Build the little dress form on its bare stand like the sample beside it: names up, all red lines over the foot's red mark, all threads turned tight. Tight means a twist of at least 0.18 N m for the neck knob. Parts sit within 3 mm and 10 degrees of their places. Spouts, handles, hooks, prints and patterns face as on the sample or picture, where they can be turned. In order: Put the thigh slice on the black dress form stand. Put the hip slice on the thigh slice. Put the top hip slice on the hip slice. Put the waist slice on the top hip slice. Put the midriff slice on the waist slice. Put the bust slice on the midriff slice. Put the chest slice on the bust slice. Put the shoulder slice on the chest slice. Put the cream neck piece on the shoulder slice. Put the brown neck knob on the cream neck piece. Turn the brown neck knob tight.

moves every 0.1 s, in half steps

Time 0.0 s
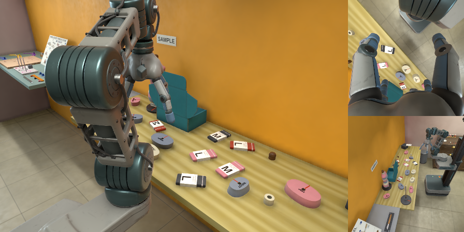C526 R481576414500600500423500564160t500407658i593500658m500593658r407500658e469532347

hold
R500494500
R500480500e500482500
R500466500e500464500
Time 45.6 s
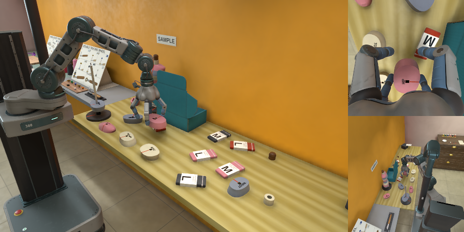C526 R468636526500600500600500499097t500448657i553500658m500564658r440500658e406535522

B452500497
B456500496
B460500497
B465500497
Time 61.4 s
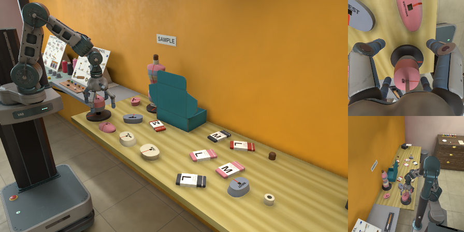C526 R400636565493599512403491523136t500422657i577500658m500577658r423500657e356522537

R512458482492502496500
R515450477490504493500t500505500i496500500m500495500r505500500
R516456471487518492500
R520470466485534493500t500505500r505500500
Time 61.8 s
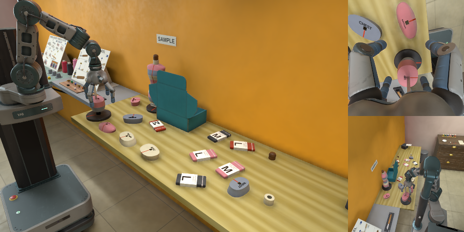C526 R403626559498600505404497529130t500426657i575500658m500574658r425500657e349520535

R526482461489552498500t500502500i499500500m500499500r502500500
R529490457496564501500t500508501i490500501m500490501r511500501
R530498456498570501500t500501500i498500500m500499500r501500500
R529500457500570500500t500506500i492500500m500491500r509500500
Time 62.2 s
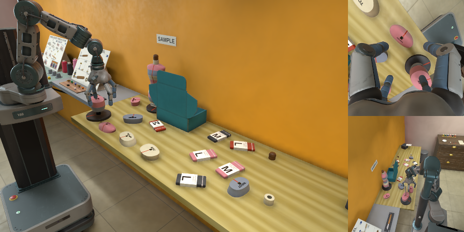C526 R410624549500600501432499573119t500431658i569500658m500569658r432500658e350520535

R528504463500570500500t500497499i503500499m500503499r496500499
R526506464500570500500t500498500
R527508466500570500500r495500500
R528510467500572500500i502500500
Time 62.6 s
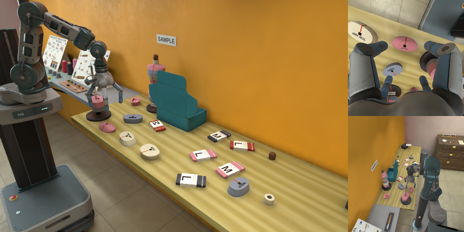C526 R415625543500600501472499596122t500429657i571500658m500570657r429500657e355521534

R527512469498572501500m500501500
R527512469498570501500
R527512469500570500500
R527514469499572498500
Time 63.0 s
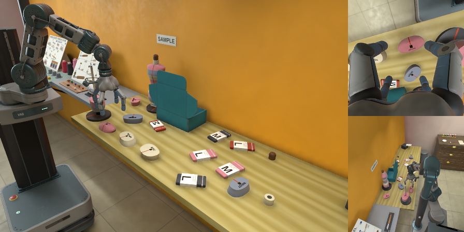C526 R422628535499600501532499595123t500429658i572500658m500571657r428500658e361523533

R525516470499572498500
R526516471500570500500
R528516470500570500500
R528518470500572500500
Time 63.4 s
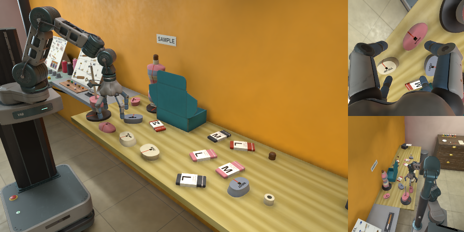C526 R428632528499600501576500565123t500429658i572500658m500571657r428500658e367526532

R526518471500572500500
R525518470500570500500
R525522470499570498500
R526524471499570498500
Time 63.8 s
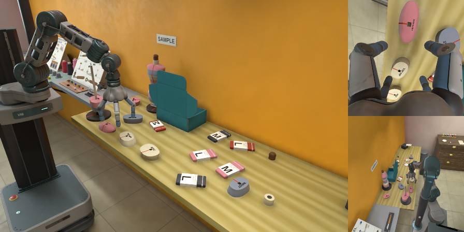C526 R434636522500600501599500516123t500429658i572500658m500571657r428500658e374530531

R523532474500564500500
R520538476500554500500
R514538485500536500500
R507532493499518498500
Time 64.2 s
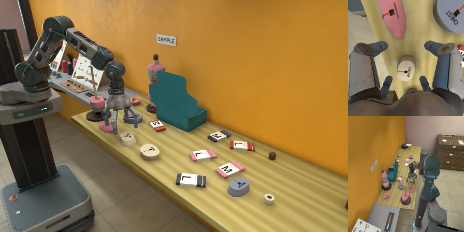C526 R437644518499600501598501482123t500429658i572500658m500571657r428500658e381535529

R500522497499508498500
R500510500
hold
hold
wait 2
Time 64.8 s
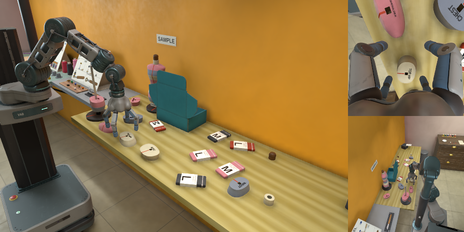C526 R438646518500600500598500479123t500429658i572500658m500571657r428500658e382536528

R503506500500498500500
R507514503500496500500
R505526504500496500500
R503534500
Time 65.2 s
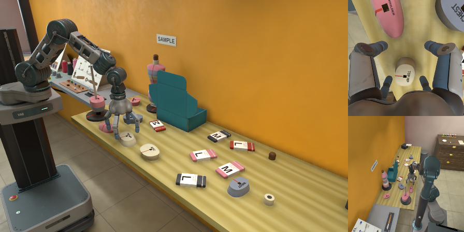C526 R438649518500600500598500481123t500429658i572500658m500571657r428500658e384538528

R500534500
R500528500t500506500i495500500m500493500r506500500
R500518500t500512500i488500500m500487500r512500500
R500508500t500512500
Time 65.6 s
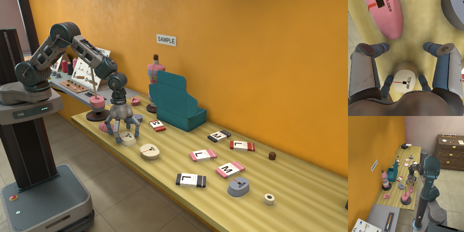C526 R439656518500600500598500482108t500437658i565500658m500564657r435500658e387541528

Rt500512500i489500500m500488500r511500500
Rt500512500i489500500m500488500r498500500
R500500500t500511500i488500500m500501500r496500500
Rt500505500i489500500m500502500
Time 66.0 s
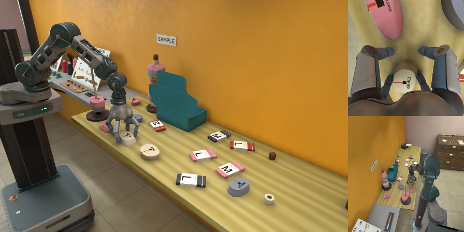C526 R439656518500600500598500482088t500451658i553500658m500558658r435500658e387541528

Rt500503500i495500500
Rt500503499i496500499m500494500r505500500
Rt500513497i483500496m500477497r521500499
Rt500523493i468500489m500462491r538500494
